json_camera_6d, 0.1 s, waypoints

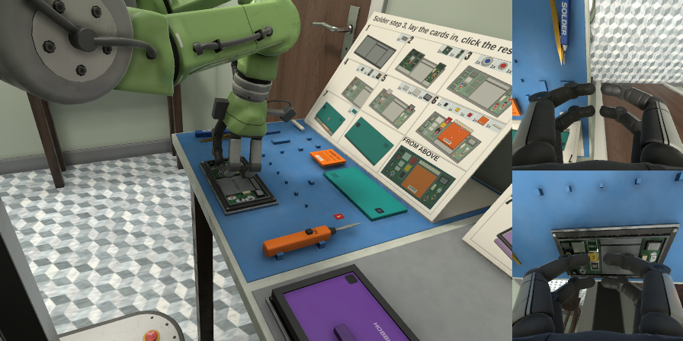R -49 -3 620, -26 80 54, 33 60 -73, 16, tips 19 -17 131, 18 15 131, -18 12 130, -18 -12 130. L -18 -198 822, -5 85 53, -38 -51 77, 6, tips 19 11 130, 18 -11 130, -18 -11 131, -18 11 130. Base. Camera 350, 6 -85 -53
{"right": {"position": [-0.049, -0.003, 0.620], "rotation": [0.909, 0.007, 0.417, 0.330, 0.600, -0.729], "gripper": 0.016, "thumb": [0.019, -0.017, 0.131], "index": [0.018, 0.015, 0.131], "middle": [-0.018, 0.012, 0.130], "ring": [-0.018, -0.012, 0.130]}, "left": {"position": [-0.018, -0.198, 0.822], "rotation": [-0.923, 0.160, -0.351, -0.382, -0.507, 0.773], "gripper": 0.006, "thumb": [0.019, 0.011, 0.130], "index": [0.018, -0.011, 0.130], "middle": [-0.018, -0.011, 0.131], "ring": [-0.018, 0.011, 0.130]}, "base": [0.000, 0.000, 0.000]}

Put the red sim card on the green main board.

{"right": {"position": [-0.029, 0.004, 0.612], "rotation": [0.961, 0.128, 0.244, 0.121, 0.601, -0.790], "gripper": 0.021, "thumb": [0.019, -0.019, 0.130], "index": [0.018, 0.019, 0.131], "middle": [-0.018, 0.017, 0.130], "ring": [-0.018, -0.017, 0.130]}, "left": {"position": [-0.018, -0.198, 0.822], "rotation": [-0.922, 0.160, -0.352, -0.382, -0.507, 0.773], "gripper": 0.006, "thumb": [0.019, 0.011, 0.130], "index": [0.018, -0.010, 0.130], "middle": [-0.018, -0.011, 0.130], "ring": [-0.018, 0.011, 0.130]}, "base": [0.000, 0.000, 0.000]}
